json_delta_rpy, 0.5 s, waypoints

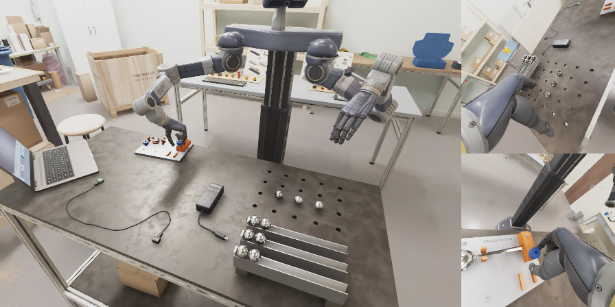R 448 -299 63, 0 1 -100, -82 58 0, 19, tips 15 23 124, 15 72 126, 6 43 74, -10 40 66, -21 39 59. L 402 358 243, 0 0 -100, -87 49 0, 96, tips 15 12 123, 21 -106 124, 4 -106 125, -13 -107 122, -28 -104 102. Base. Camera 1225 306 645, -76 -34 -56, -41 91 1

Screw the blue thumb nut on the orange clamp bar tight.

{"right": {"position": {"x": -9.8, "y": -0.9, "z": -0.4}, "rotation": {"roll": -0.1, "pitch": 0.0, "yaw": -0.1}, "grip": 0.23, "thumb": {"thumb_x": 0.0, "thumb_y": -3.0, "thumb_z": 0.0}, "index": {"index_x": 0.5, "index_y": 0.3, "index_z": -0.7}, "middle": {"middle_x": -0.1, "middle_y": 0.0, "middle_z": 0.1}, "ring": {"ring_x": -0.1, "ring_y": 0.2, "ring_z": -0.5}, "little": {"little_x": 0.2, "little_y": 0.0, "little_z": -0.8}}, "left": {"position": {"x": 0.2, "y": -0.2, "z": 0.0}}, "base": {"forward": 0.1, "left": -0.2, "turn_left": 0.0}}
